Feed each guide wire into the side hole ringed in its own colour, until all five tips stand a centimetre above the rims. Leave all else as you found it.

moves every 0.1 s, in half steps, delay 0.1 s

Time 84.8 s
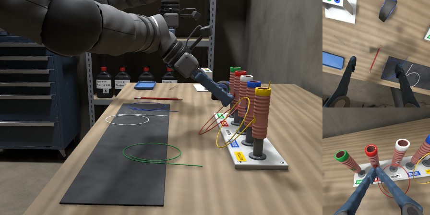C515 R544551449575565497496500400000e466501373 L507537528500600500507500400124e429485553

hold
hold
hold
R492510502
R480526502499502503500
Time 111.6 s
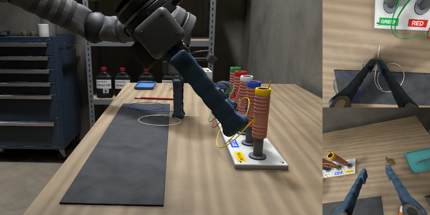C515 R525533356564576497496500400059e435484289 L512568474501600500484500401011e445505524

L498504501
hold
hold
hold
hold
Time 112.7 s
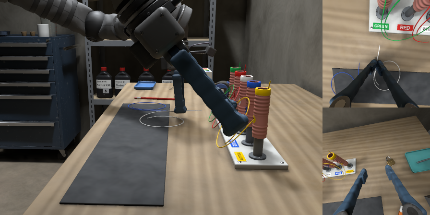C515 R525533356564576497496500400059e435484289 L515561465513599499487501401000e446505523

L546478367494490453500
L547486366494490453500
L551494378495492455500
L551502394495492457500
L543504424496494468500
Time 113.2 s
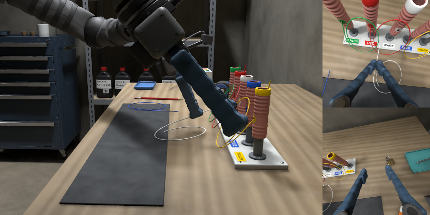C515 R525533356564576497496500400059e435484289 L526559437547588498494501400000e449510509

L528504452497496479500
L515502478
L507504492
hold
L502500499499500498500
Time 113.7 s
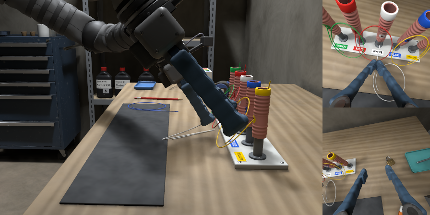C515 R525533356564576497496500400059e435484289 L529559433552585498496500400000e449512504

hold
hold
hold
L506486499
L512472498
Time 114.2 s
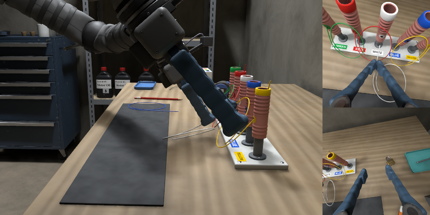C515 R525533356564576497496500400059e435484289 L529558433553585498496500400000e449512504

L520472498
L522484499
L526496502
L528500501501500497500
L530494500500500488500
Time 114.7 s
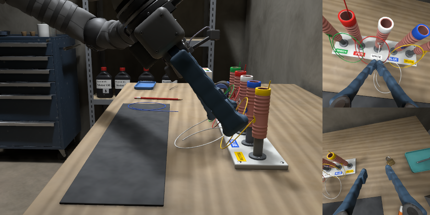C515 R525533356564576497496500400059e435484289 L534555432553585498496500400000e451510502

L531488499499500478500
L533482498498500471500
L536482499498500467500
L536482499499500466500
L534482499499500466500
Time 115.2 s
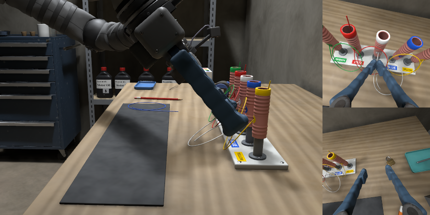C515 R525533356564576497496500400059e435484289 L541552432568574497496500400000e450511503

L522484499500500475500
hold
hold
hold
hold
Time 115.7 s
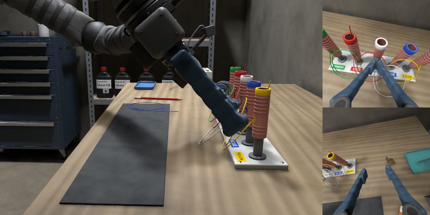C515 R525533356564576497496500400059e435484289 L544550432575566497496500400000e449513504

L500500500500500500513
hold
hold
hold
L498502501
L488514500
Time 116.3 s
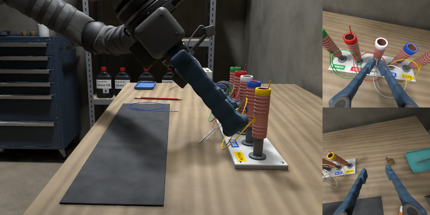C515 R525533356564576497496500400059e435484289 L544550432575566497496500400013e449513504

L475530500499500503500
L463544500
L460546502500500504500
L469536501
hold
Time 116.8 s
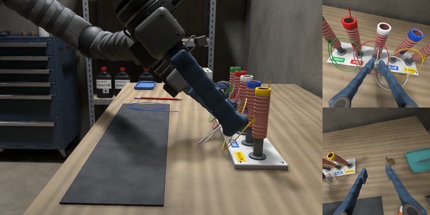C515 R525533356564576497496500400059e435484289 L537558432574567497496500400013e445517505

hold
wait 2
L500500500
L500500500500500500487
hold
hold
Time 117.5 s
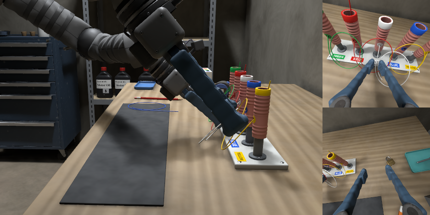C515 R525533356564576497496500400059e435484289 L537559432574567497496500400004e445518505

hold
hold
hold
L503498501
L509490500
L518480499
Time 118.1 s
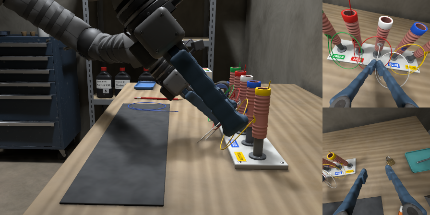C515 R525533356564576497496500400059e435484289 L537558432574567497496500400000e445518505

L524474498
L527472499e516478496
L527472499499500498500e517478498
L524474498
L515484498
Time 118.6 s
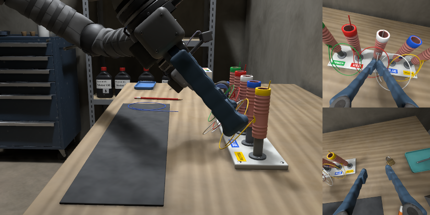C515 R525533356564576497496500400059e435484289 L542553432574567497496500400000e448514504

hold
hold
hold
L501500502500500500515
hold
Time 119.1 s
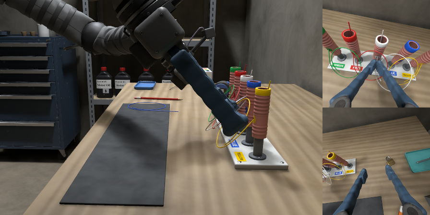C515 R525533356564576497496500400059e435484289 L543552432574567497496500400000e449513504

hold
hold
L500500500
L488490500
L470474500
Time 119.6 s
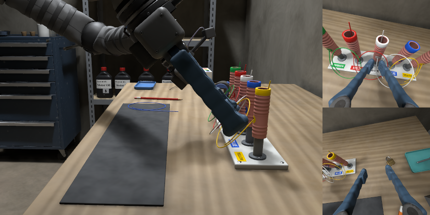C515 R525533356564576497496500400059e435484289 L542551432574567497496500400015e449513504

L443464513500500509500
L414466531500498521500
L398476556500496532500e484494554
L392490573501496538485
L398502588501496543500
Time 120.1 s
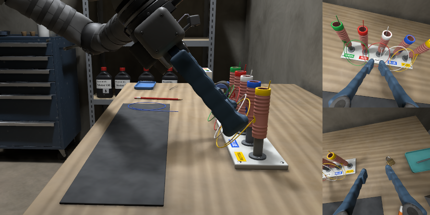C515 R525533356564576497496500400059e435484289 L526545439564576497497499400015e446513513

L402510595502496545500
L406516602500496546500
L408520603502496545500
L412526606501496543500
L415530606501496543500
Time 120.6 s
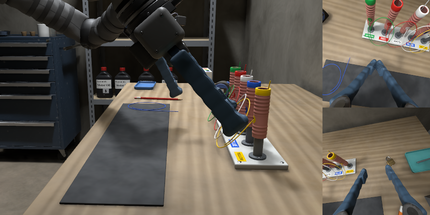C515 R525533356564576497496500400059e435484289 L507549460539592499500499400000e439509529

L418536607499494544500
L420542608500494546500
L426552598499494544500
L436564586500496541500
L452560566501496534500
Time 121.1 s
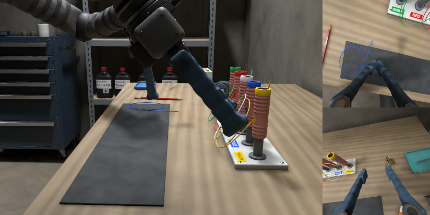C515 R525533356564576497496500400059e435484289 L490559483508600500504499400000e430505543

L470544542501498522500
L486522519
L495508507500500504500
hold
hold
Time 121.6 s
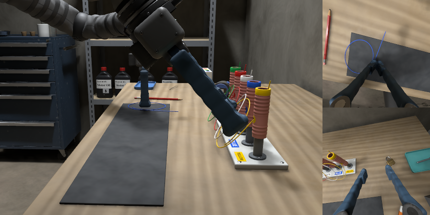C515 R525533356564576497496500400059e435484289 L487563486500600500504500400000e428505545

L500500500
hold
L501500502500498500500
L500504509500488500500
L500506516500478500500
L499514519500470500500
L499518514500470500500e489510504
